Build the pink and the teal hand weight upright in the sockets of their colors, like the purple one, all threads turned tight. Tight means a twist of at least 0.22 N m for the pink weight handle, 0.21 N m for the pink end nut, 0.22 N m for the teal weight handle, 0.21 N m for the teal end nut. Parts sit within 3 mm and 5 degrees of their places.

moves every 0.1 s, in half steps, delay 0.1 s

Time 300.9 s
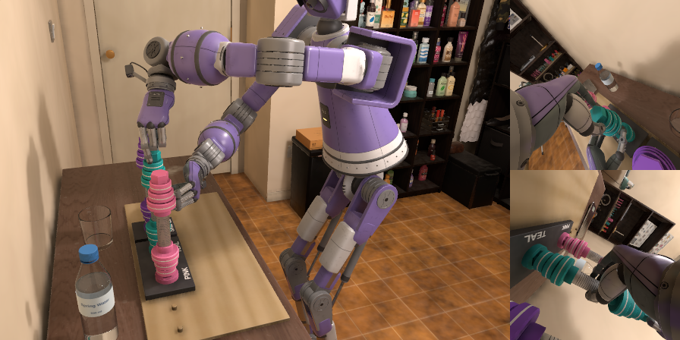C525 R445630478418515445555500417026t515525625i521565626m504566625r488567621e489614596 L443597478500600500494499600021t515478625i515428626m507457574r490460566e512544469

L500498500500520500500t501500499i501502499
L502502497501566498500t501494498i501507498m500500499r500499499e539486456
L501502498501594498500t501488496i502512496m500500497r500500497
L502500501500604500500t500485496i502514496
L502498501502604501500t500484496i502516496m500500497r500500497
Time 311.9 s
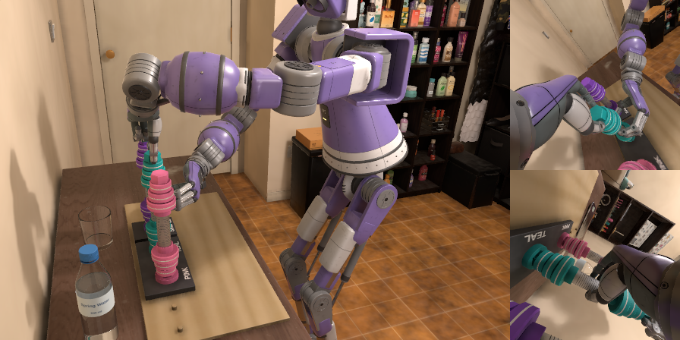C525 R445630479418515445556500417026t515525625i521565626m504566625r488567621e489613596 L443598477501600499540499408020t515477624i515429626m507455563r490457556e520554461

L502498501502400501500t500506500i500491499m500500506r500503506e577478453
L501498503502402501500m500500506r500503507
L501498503501412503500i500499500m500500506r500501506
L500500500501414503500i500502500m500501505
L500500500502414501500
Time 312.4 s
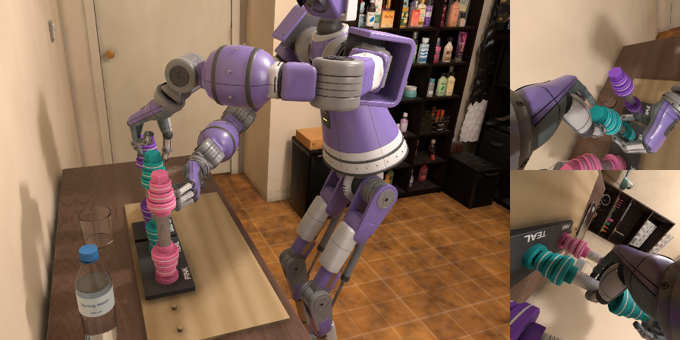C525 R445630479418515445555500417026t515525625i521565626m504566625r488567621e489614596 L444597478500600499596500473030t515483624i515421625m507456571r490460564e537549450

L499500502500412500500m500500502r500500501e484490509
L497500501500408500500
L498500499500398500500
L498500499500394500500
L498500499498392499500e424486553
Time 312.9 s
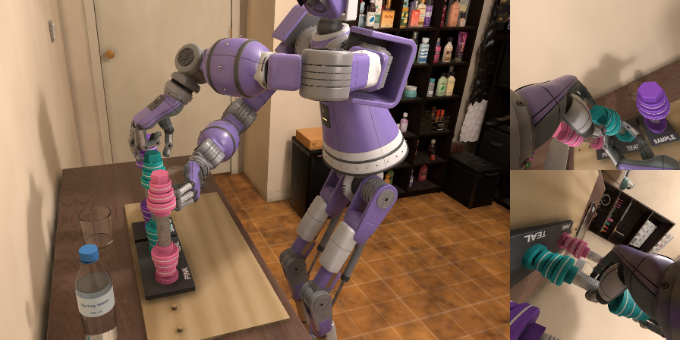C525 R445630478418515445555500417026t515525625i521565626m504566625r488567621e489613596 L444597478500600500583500556030t515484624i515422625m507456574r490460566e533545453

L500500500499392497500e423480562
L500498500498392499500
L500500500498392499500e428500572
L502502501499392497500e431490582
L501502503499412497500e445480576
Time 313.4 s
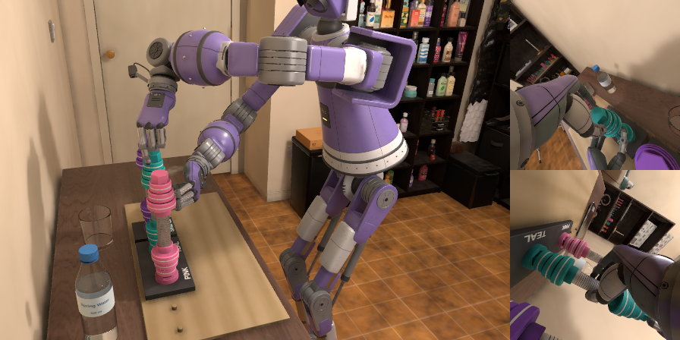C525 R445630479418515445555500417026t515525625i521565626m504566625r488567621e489613596 L443597477499600500509500600030t515484624i515422625m507456574r490460566e513543468

L501498503500454500500
L502498501500486500500
hold
Lt500495500i500504500
hold
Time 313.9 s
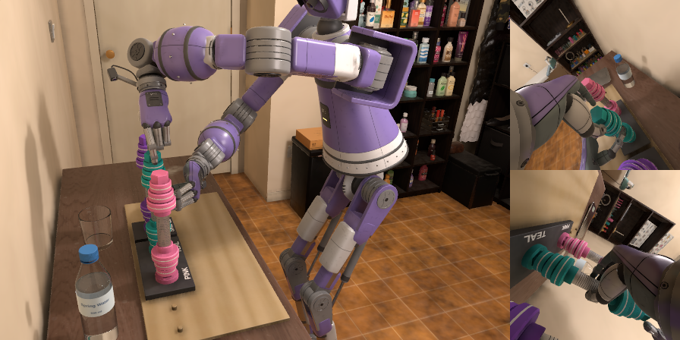C525 R445630478418515445555500417026t515525625i521565626m504566625r488567621e489613596 L444597477500600500469500595029t515483624i515423625m507456574r490460566e506540478

Lt500495500i500504500
Lt500496500i500504500
Lt500496500
Lt500496500i500504501
Lt500496500i500504501
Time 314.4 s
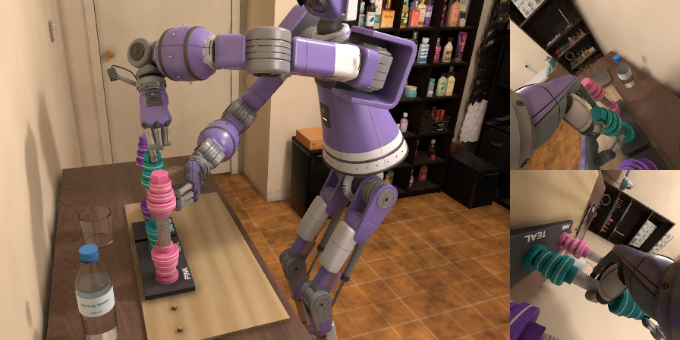C525 R445630479418515445555500417026t515525625i521565626m504566625r488567621e489613596 L444597478500600500469500595020t515477625i515428625m507456574r490460566e506541478

Lt500501500i500505500
Li500507500
Lt500493498i501508498
Lt501483496i502513496m500500497r500500497
Lt502476493i503519493
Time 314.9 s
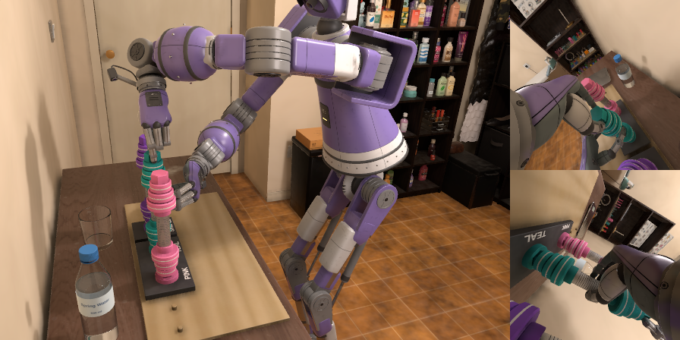C525 R445630479418515445555500417026t515525625i521565626m504566625r488567621e489613596 L444597478500600500469500595018t515477625i515433626m507456574r490460566e506541478

Lm500500497r500500497
Lm500500497r500500497
Lt501479494m500500497
Lm500500497r500499497
hold
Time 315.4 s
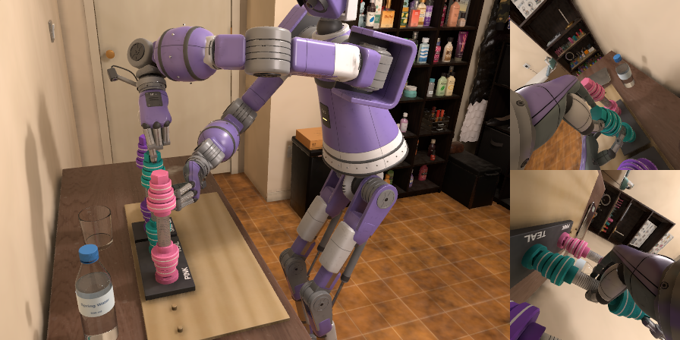C525 R445630478418515445555500417026t515525625i521565626m504566625r488567621e489613596 L444597478500600500469500595015t515475624i515434625m507456569r490460561e506541478

L500498500500506500500t503470489i505528489m500500497r500499497
L500500500500522500500t505460483i507537482m500500497
L498500499500544500500t505459482i505538481m500500497r500499498
L498500499500572500500i502538480m500499497e545482451
L501500498502590501500r500499499
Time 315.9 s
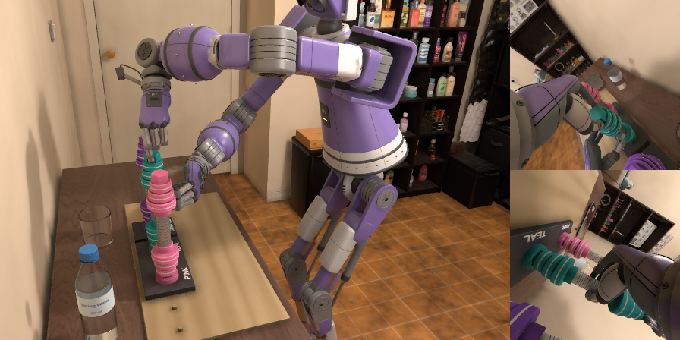C525 R445630478418515445556500417026t515525625i521565626m504566625r488567621e489613596 L443597478500600500486500599014t514474624i517434625m507456565r490458557e509540475

L503500499502598501500
L500500500500598500500e566496441
L500500500500598500500
L500500500503598499500
L500500500503598499500e563516456
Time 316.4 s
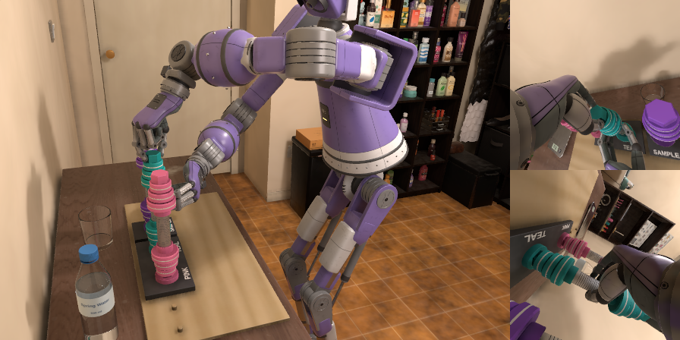C525 R445630479418515445556500417026t515525625i521565626m504566625r488567621e489613596 L443598478500600499567500574015t515473624i516434625m507455563r490457556e526538459

L500500500502596501500
L502500501502592501500
L500500500502584501500
L498500499502572501500e510518492
L498500499502556501500
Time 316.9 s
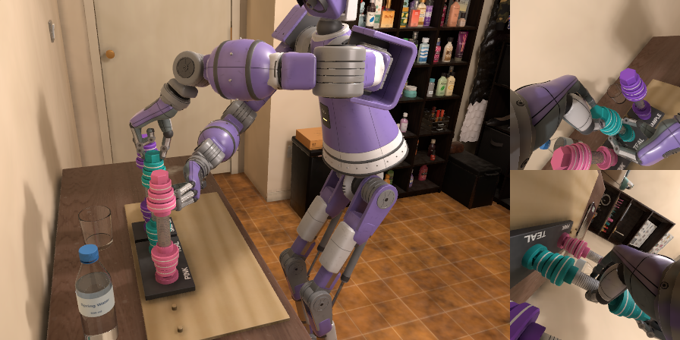C525 R445630479418515445556500417026t515525625i521565626m504566625r488567621e489614596 L444598478500600500600500496015t517473624i516433625m507455563r490457556e538543450

L500498500500542500500
L502498501500530500500
L501500503500522500500
L501500503500518500500
L502500501500516500500t497461482
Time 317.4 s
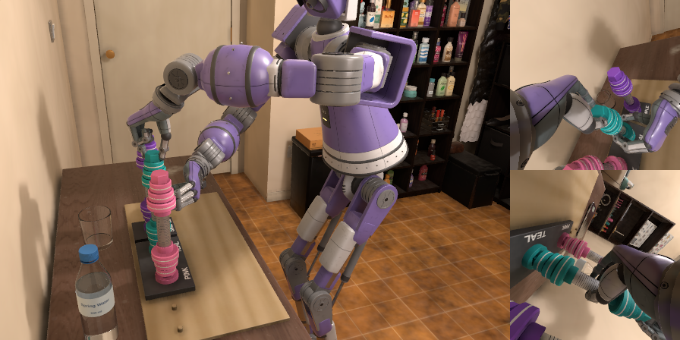C525 R445630479418515445555500417026t515525625i521565626m504566625r488567621e489613596 L443598477500600500592500460014t523473624i515434625m507455563r490457556e537547450

L502500501500512500500
L502498501500510500500t495462482i508539480
L502498501500510500500
L501500503500508500500t494462482
L501500503500508500500
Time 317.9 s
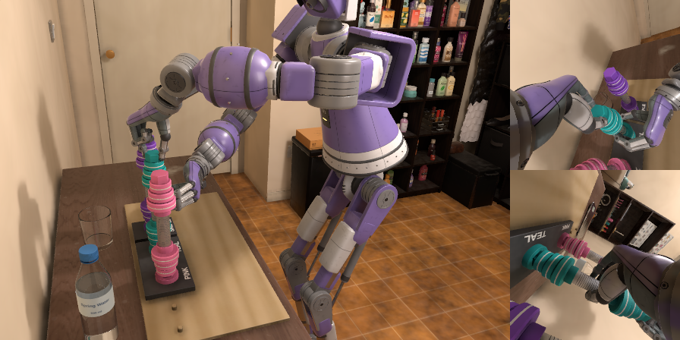C525 R445630479418515445555500417026t515525625i521565626m504566625r488567621e489614596 L443598477500600500587500451014t523472624i515433625m507455563r490457556e536548451

L502498501500508500500
L500498500501508498500t493462482
L500500500500508500500
L502498501500508500500t492462482i508540479
L502498501500508500500
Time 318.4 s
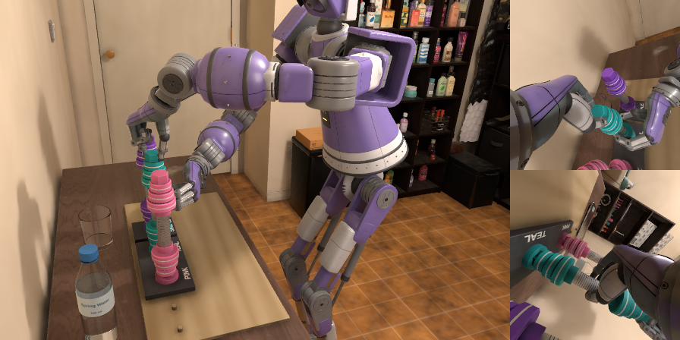C525 R445630479418515445555500417026t515525625i521565626m504566625r488567621e489613596 L443598477500600500585500447014t523472624i515433625m507455563r490457556e535549451

L501500503500508500500
L502498501500506500500t492462482
L502498501500506500500
L500498500500508500500t491463483
L500498500500508500500
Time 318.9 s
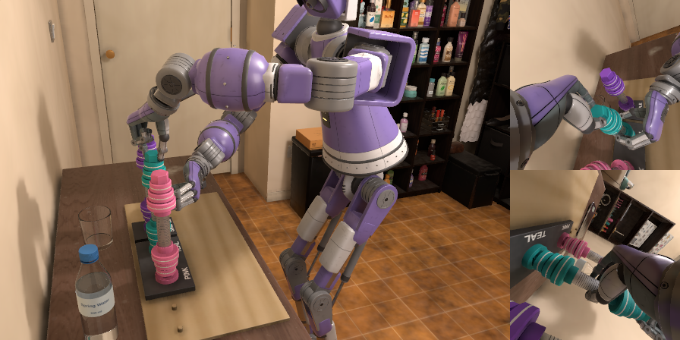C525 R445630479418515445555500417026t515525625i521565626m504566625r488567621e489613596 L443598477500600500582500442014t521472624i515432625m507455563r490457556e535549451

L500498500500508500500
L502498501500508500500e493496503
L501498503500508500500t490463482i507541478e495492504
Le493498503
hold
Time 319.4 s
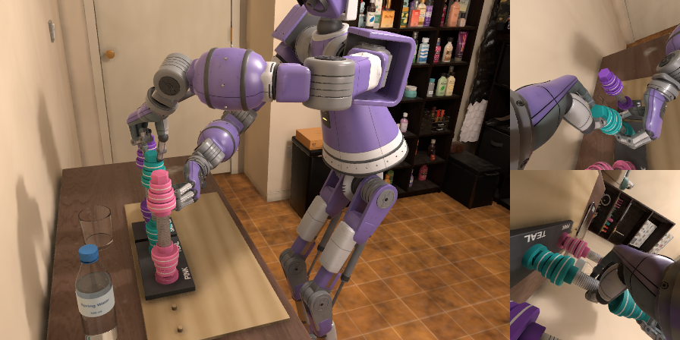C525 R445630478418515445555500417026t515525625i521565626m504566625r488567621e489613596 L443598477500600500579500438014t520472624i515432625m507455563r490457556e534549452

hold
L502498501500504500500
hold
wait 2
Lt491463482i507542478
hold
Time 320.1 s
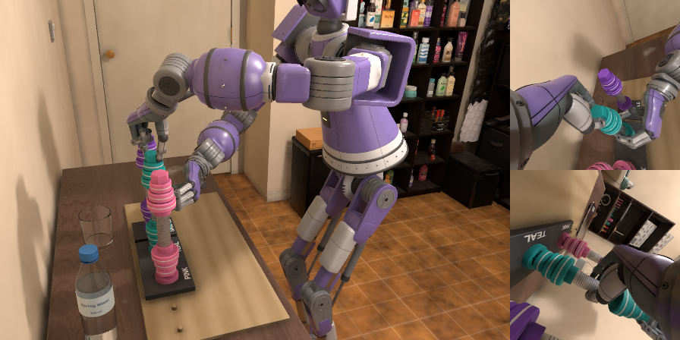C525 R445630478418515445555500417026t515525625i521565626m504566625r488567621e489613596 L443598477500600500578500438014t519472624i515432625m507455563r490457556e534549452

L501500503
hold
hold
L501498503501492498500
L502498501501482498500t497471489i506534486
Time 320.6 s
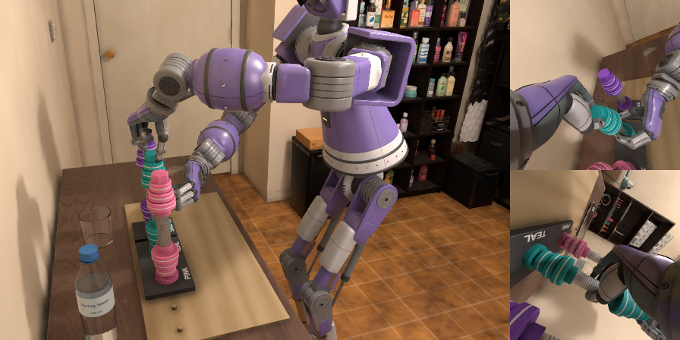C525 R445630478418515445555500417026t515525625i521565626m504566625r488567621e489613596 L443598478500600500578500438014t517472624i515432625m507455563r490457556e534549452

L502498501500488500500t497490497i502512497
Lt502500500i500499500
Lt501501500i500498500
Lt501501500i500498500
Lt500501500i500498500
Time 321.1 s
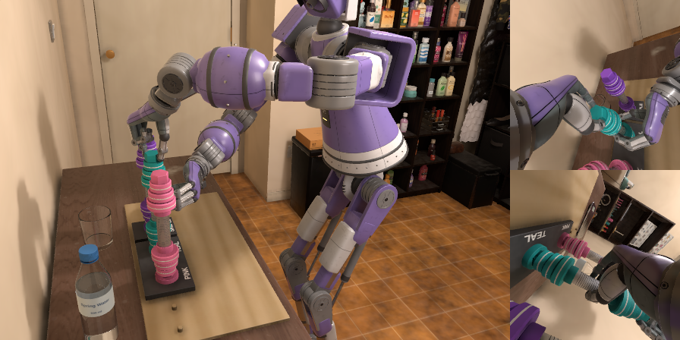C525 R445630478418515445555500417026t515525625i521565626m504566625r488567621e489613596 L444598478500600500584500445017t517474624i514431626m507455563r490457556e535549451

Lt500506500i500495500m500501502r500501501
Lt499510500i501492500m500501505r500501505
Lt498508500i500495500m500500506r500502506
Li500498500m499500506r500502506
Lt499500500m499500506r500501505
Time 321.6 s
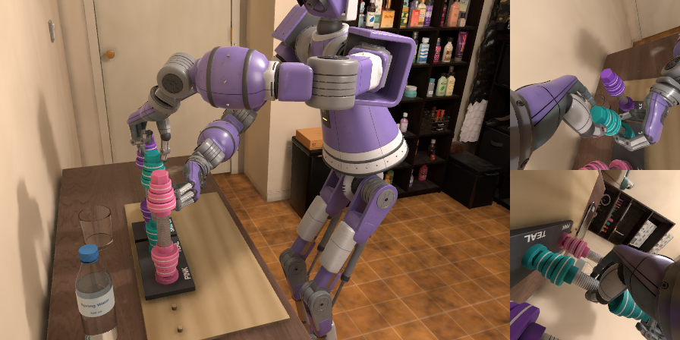C525 R445630478418515445555500417026t515525625i521565626m504566625r488567621e489613596 L444597478500600500583500445030t516483624i515422626m507456567r490459560e535549451

Lm500501505
hold
Lr500500501
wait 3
L498502499
hold
hold
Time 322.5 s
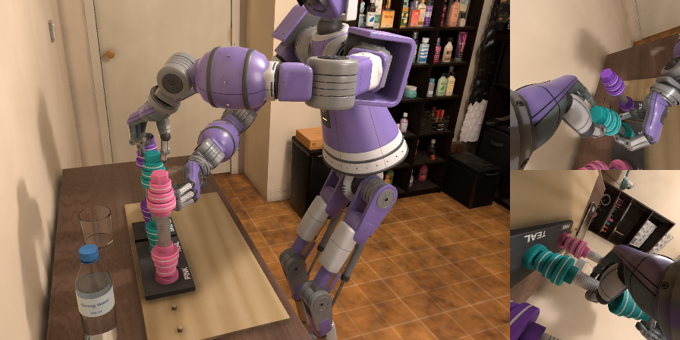C525 R445630478418515445555500417026t515525625i521565626m504566625r488567621e489613596 L444598478500600500583500445029t515483624i515423626m507457574r490460566e535549451

hold
Rt500501500i500499500 L502476501500498500500t499506500i500495500
Rt499500500i500499500 L506450502500492500500t499511500i500489500
Rt500499500i500501500m500501500r500501500 L529436510500480500500t500511500i501489500
Rt500498500i500502500m500502500r500502500 L554436519500470500500i500493500e555460482
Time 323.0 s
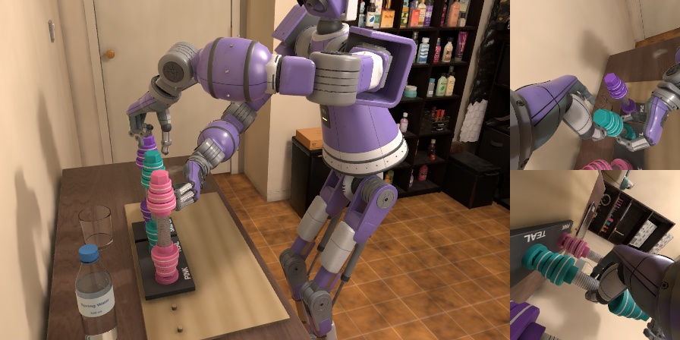C525 R445630478418515445555500417026t515525625i521566626m504566625r488567621e489613596 L445591478500600500586500449040t514491624i515415626m507457574r490460566e536547451

Rt500497500i500503500m500503500r500503500 L571446523500466500500e565462481
Rt500497500i500503500m500503500r500504500 L579462526500464500500e570474482
Rt500493500i500509500m500508500r500508500 L582478528501462498500e569486483
R502500501t500488500i500513500m500513500r500513500 L582488528501464498500
R515496510t500485500i500517499m500516500r500515500 L572496526501472498500
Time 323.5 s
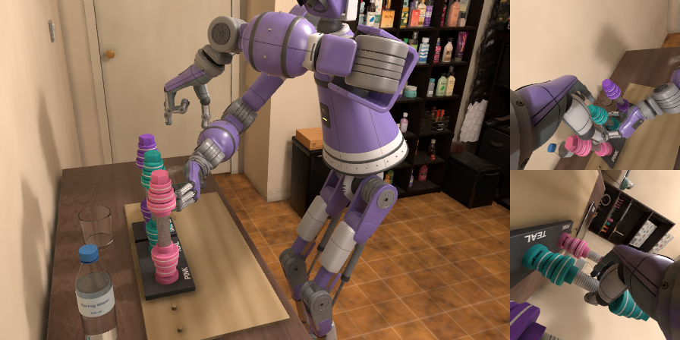C525 R445630479418515445555500417036t515520625i521571626m504571625r488572622e489613596 L462580484500600500597500476047t515495624i515410626m507457574r490460566e553539446

R532496521t500490499r500511500 L553506521501480498500
R550492533 L527504511
R563488542
R569486551
R569486555
